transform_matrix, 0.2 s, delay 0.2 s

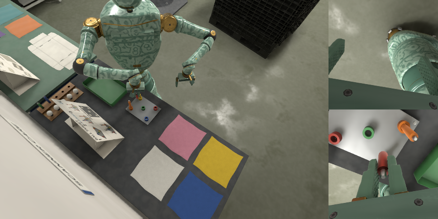R 424 -26 186, -2 -2 -100, -9 -100 2, 14. L 322 340 100, 0 0 -100, 0 -100 0, 110. Base. Camera 1107 8 1227, -46 11 -88, 16 99 4
right matrix: 0.996 -0.086 -0.021 0.424 -0.086 -0.996 -0.015 -0.026 -0.019 0.017 -1.000 0.186; gripper: 0.014
left matrix: 1.000 0.000 -0.001 0.322 0.000 -1.000 0.002 0.340 -0.001 -0.002 -1.000 0.100; gripper: 0.110
base: 0.000 0.000 0.000

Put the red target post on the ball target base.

right matrix: 1.000 -0.019 -0.012 0.452 -0.019 -1.000 -0.008 0.068 -0.011 0.008 -1.000 0.183; gripper: 0.000
left matrix: 1.000 0.000 -0.001 0.322 0.000 -1.000 0.001 0.340 -0.001 -0.001 -1.000 0.100
